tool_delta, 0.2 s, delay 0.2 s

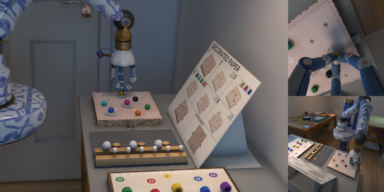R -51 632 1654, 0 100 0, 77 0 64, 7, tips 0 -10 146, 10 6 146, -11 6 146. Base. Camera 1474, 2 37 93, 100 -5 0

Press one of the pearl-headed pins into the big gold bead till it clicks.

R500500514500500500493t500514492i482491489m517491490 B500500500
